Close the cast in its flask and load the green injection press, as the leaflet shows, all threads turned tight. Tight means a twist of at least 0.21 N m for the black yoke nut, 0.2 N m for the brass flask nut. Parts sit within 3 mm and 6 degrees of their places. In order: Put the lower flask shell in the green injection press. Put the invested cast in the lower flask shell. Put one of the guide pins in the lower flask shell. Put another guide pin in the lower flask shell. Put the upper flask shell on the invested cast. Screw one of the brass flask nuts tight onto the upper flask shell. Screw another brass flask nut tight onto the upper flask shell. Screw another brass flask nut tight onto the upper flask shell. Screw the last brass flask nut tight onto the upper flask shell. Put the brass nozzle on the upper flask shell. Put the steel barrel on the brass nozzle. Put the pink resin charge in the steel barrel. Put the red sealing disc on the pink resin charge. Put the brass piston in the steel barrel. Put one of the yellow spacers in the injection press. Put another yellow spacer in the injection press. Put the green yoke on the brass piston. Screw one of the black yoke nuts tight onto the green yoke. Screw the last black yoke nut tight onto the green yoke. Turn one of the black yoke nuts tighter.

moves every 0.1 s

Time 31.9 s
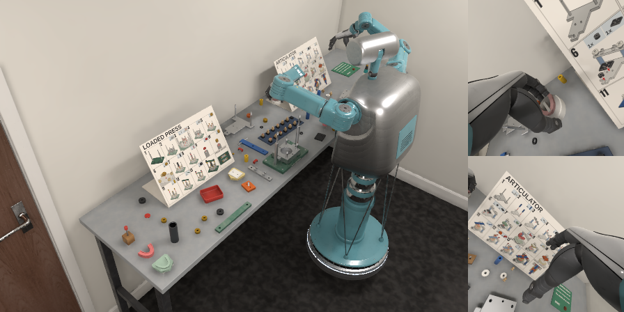C540 R641771794500600500424500565096t515488623i521606624m504606625e718765785 L555816747500600501585501447050t515487624i522422625m504422625e549752667

L529461483499511500500e496475486
L529461482500511499500e497474485
L530462481500511499500
L530462482499511500500
L530462482499510500500
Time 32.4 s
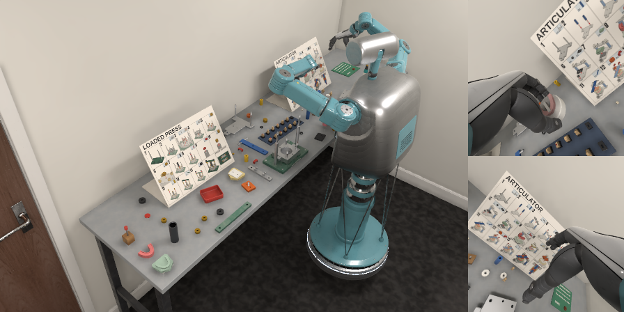C540 R641771794500600500424500565096t515488623i521606624m504606625e718765785 L570796738500600501572501431050t515487624i522422625m504422625e548739660

L528463483499510499500
L523468486500509499500
L517476490500507500500
L509487495e503489496
L504495498
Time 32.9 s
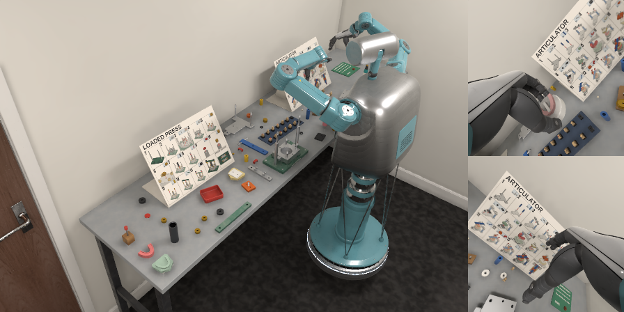C540 R641771794500600500424500565096t515488623i521606624m504606625e718765785 L581782732500600500563501422050t515487624i522422625m504422625e549731655

hold
hold
hold
B498503500
L500500500 B495510500
